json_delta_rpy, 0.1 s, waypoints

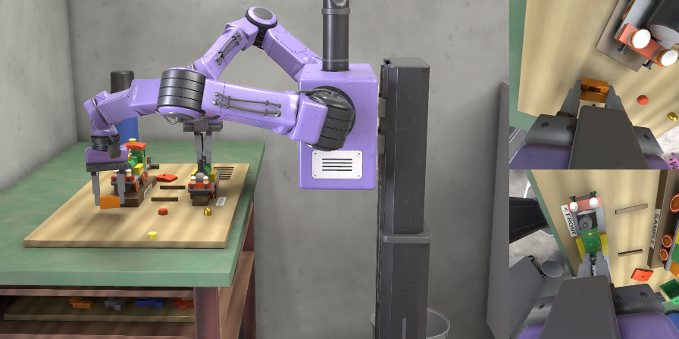R 382 -89 117, 0 0 -100, 100 3 0, 11. L 577 99 60, 0 0 -100, -95 -33 0, 45. Base. Camera 53 1684 526, 11 -96 -24, -99 -11 -2

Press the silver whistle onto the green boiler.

{"right": {"position": {"x": 0.0, "y": 0.2, "z": 1.2}, "rotation": {"roll": -0.4, "pitch": -0.1, "yaw": 0.1}, "grip": 0.00}, "left": {"position": {"x": -0.2, "y": 0.2, "z": -0.1}, "grip": 0.37}, "base": {"forward": -0.2, "left": 0.0, "turn_left": -0.1}}
